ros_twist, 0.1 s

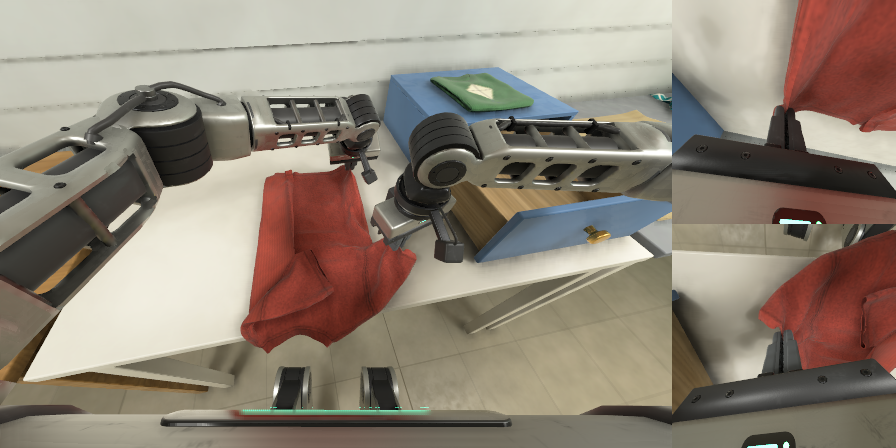R 349 -113 869, 11 0 -99, -44 89 -5, 2. L 613 -36 844, 51 2 -86, -12 99 -5, 2. Base. Head 0 52. Camera 116 0 1216, 62 0 -78, 0 -100 0

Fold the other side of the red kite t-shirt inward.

right_twist: {linear: {x: -0.012, y: 0.106, z: 0.070}, angular: {x: -0.07, y: -0.04, z: -0.52}}
right_gripper: {position: 0.002}
left_twist: {linear: {x: -0.007, y: 0.065, z: 0.048}, angular: {x: -0.07, y: 0.01, z: -0.08}}
left_gripper: {position: 0.002}
cmd_vel: {linear: {x: 0.000, y: 0.000}, angular: {z: 0.00}}
head: {pan: 0.00, tilt: 0.00}
